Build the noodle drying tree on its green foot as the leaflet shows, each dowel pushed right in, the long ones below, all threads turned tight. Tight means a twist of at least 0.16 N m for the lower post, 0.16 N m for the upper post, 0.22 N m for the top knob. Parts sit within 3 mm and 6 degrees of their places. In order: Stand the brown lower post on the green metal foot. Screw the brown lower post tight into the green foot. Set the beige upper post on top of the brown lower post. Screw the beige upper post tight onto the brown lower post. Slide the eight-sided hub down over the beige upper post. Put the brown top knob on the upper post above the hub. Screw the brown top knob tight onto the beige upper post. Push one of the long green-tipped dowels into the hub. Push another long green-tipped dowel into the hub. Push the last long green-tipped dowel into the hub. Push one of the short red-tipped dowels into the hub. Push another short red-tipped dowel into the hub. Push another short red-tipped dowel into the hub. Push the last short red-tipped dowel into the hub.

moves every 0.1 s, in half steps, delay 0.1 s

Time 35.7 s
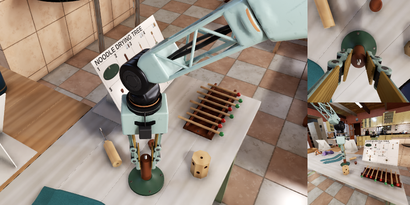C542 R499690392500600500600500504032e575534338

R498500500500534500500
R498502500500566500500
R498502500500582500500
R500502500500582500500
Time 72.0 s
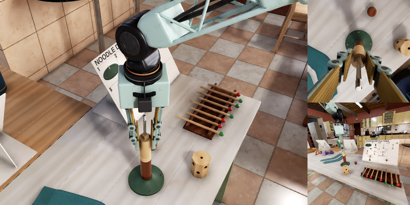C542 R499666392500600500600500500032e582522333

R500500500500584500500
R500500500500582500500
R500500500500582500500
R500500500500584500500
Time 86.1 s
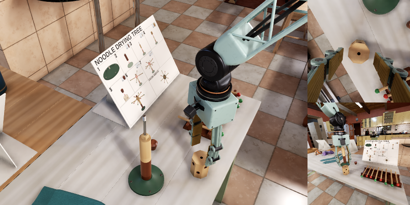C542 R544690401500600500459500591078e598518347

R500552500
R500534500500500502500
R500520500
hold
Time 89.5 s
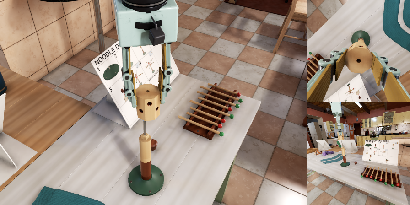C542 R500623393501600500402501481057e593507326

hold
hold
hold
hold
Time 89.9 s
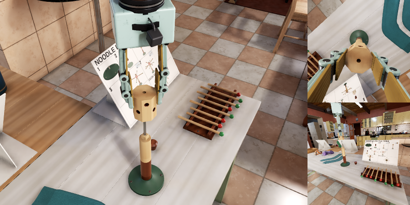C542 R499624392500600500402500479057e592508326

R500500500
R500502500
R500506500
R498508500
R498510500
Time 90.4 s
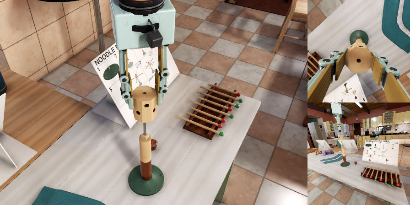C542 R499624392500600500402500479057e592508326

R500510498
R500510498
R500510500
R502512500
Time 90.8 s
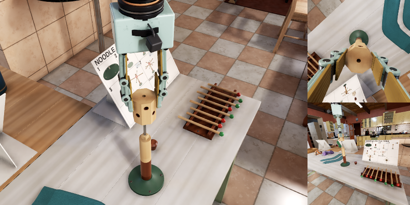C542 R499627392500600500402500479057e591509327

R502512500
R500510500
R500510500
R500512500
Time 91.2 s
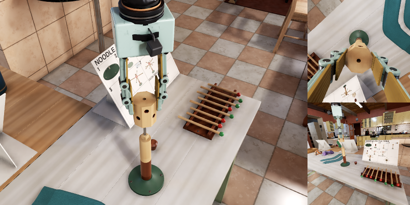C542 R499629392500600500402500479057e591509327

R500512500
R500512500
R500510500
R500510500
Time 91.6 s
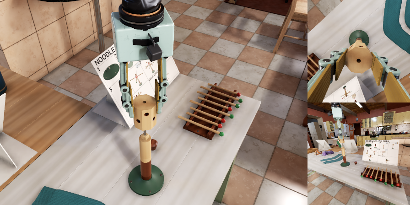C542 R499632392500600500402500479057e590510327

R500512500
R500512500
R500510500
R500510500
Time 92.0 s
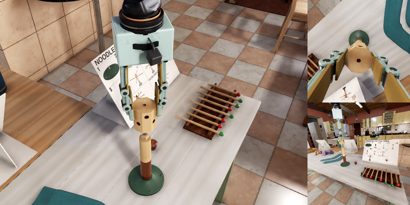C542 R499634392500600500402500479057e590511328

R500512500
R500512500
R500510500
R500510500
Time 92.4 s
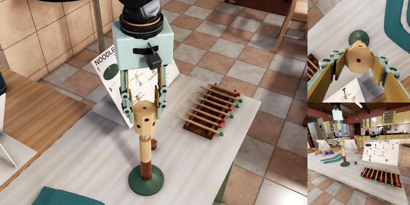C542 R499637392500600500402500479057e589511328

R500510500
R500510500
R500510500
R500510500
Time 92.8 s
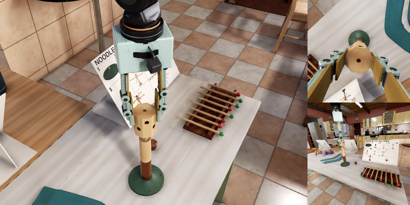C542 R499640392500600500402500479057e588512329

R500510500
R500510500
R500512500
R500512498
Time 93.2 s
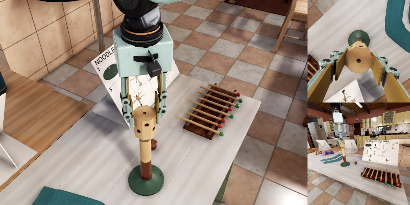C542 R499642392500600500402500479057e588513329

R500510498
R500510500
R500512500
R500512500
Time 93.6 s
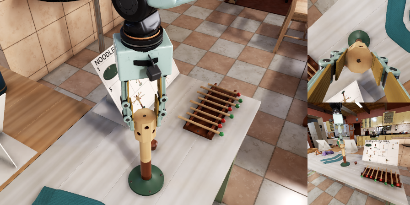C542 R499644392500600500402500479057e587514329

R500512500
R500510500
R500510500
R500510500
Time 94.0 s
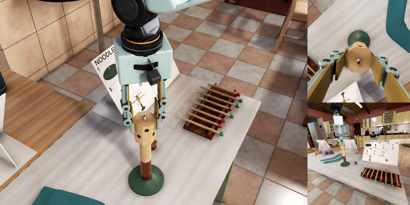C542 R499647392500600500402500479057e587515330

R500508500
R500500500
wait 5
R500500500500500500515
hold
hold
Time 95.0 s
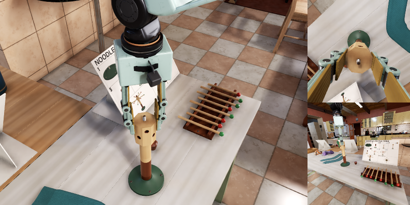C542 R499648392500600500402500479057e587515330

hold
hold
R500492500
R500480500498500500495
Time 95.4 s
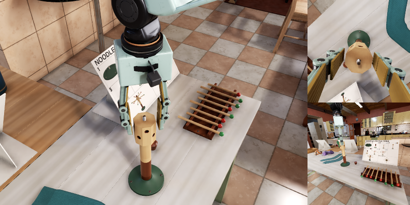C542 R499648392500600500402500479072e587515330

R502464508498494500500
R505452521500488500492
R508446543500474500500
R511444565500460500500
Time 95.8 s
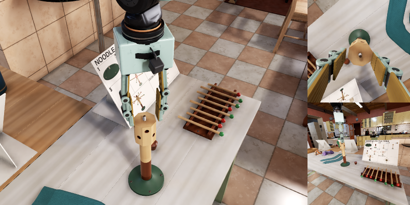C542 R499639395500600500404500473065e588513330

R515466583500448500500
R514496587500436500495
R512534579500430500500
R508564562502428500500
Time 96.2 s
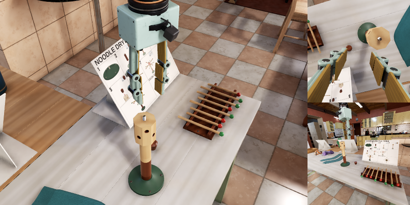C542 R502634412500600499423499437059e590517338

R508592543502428501500
R505612530502428501496
R504622526502428501500
R503624522504428501500
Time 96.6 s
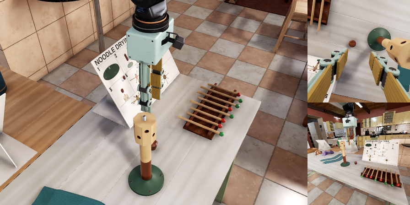C542 R503654420500600498465498406055e587528347

R505622521504430501500
R503618520503434503500
R502610518503442503500
R503596514502454501500
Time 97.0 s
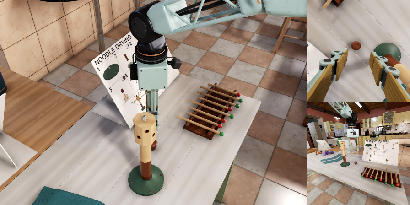C542 R504681425500600499519499402055e582544355

R502568508502468501500
R501544504502482501500
R502522500
hold
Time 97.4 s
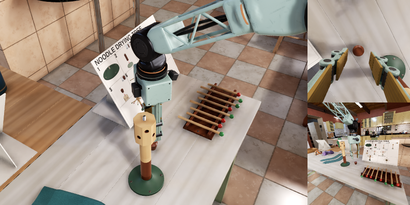C542 R504691426501600499534499406055e580550357

hold
hold
R498512500
R500528500
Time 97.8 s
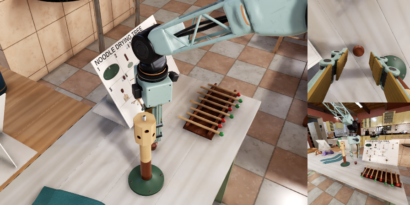C542 R504692426500600500534500406055e580550357

R500548500
R500560500500498502500
R498562500
R500556500
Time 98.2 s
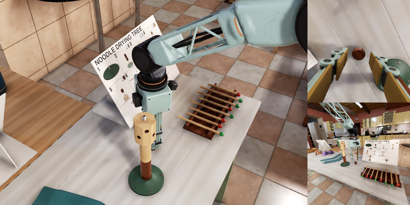C542 R504702426500600499535499406055e578554358

R498534500
R500520500
hold
R500500500
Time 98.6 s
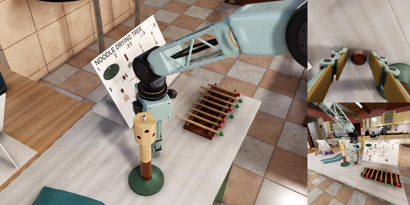C542 R504709426500600499535500406055e577559360

hold
R500500500500500500464
hold
hold
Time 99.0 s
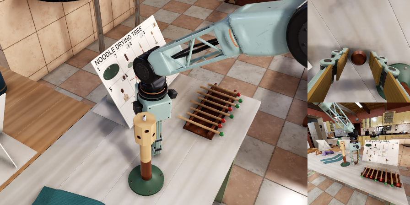C542 R504709426500600500535500406049e577559360

hold
hold
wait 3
R500488500
R500470500500498500500
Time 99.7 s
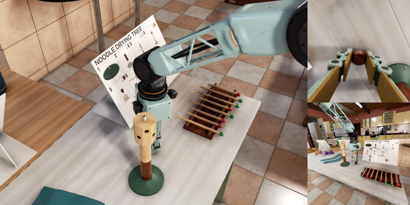C542 R504709426500600500535500406033e577559360

R497442495500488500500
R493422489500474500500
R488398484500458498500
R485384479500444498500
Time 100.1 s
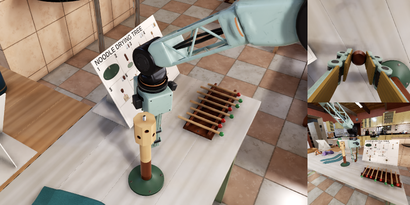C542 R503699425499600500544501410033e579552357

R480378476500432498500
R477378472500424498500
R477380472497422497500
R477380470497422497500
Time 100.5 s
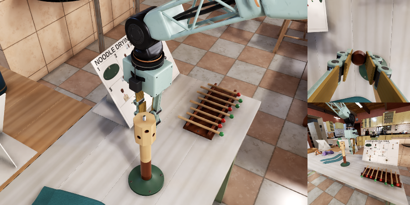C542 R499673420498600501580502440033e582538350

R477380470498422499500
R478382468500422498500
R487390460500422498500
R496406448498424499500
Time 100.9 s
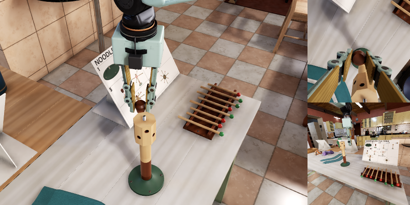C542 R495648414499600501600501494033e583528342

R509426434498426499500
R518448426498432499500
R523474429498444499500
R521492442498458499500
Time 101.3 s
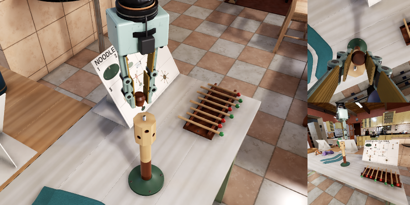C542 R496632401499600501589501546033e588515332

R515504466498476499500
R507508484498488499500
R501506496
R500504498498500499500
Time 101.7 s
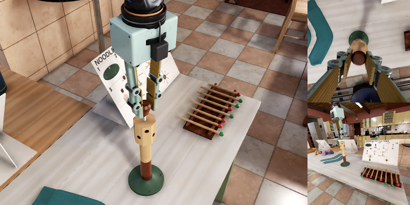C542 R499632393499600501577500564033e591509327

hold
hold
hold
R500502500
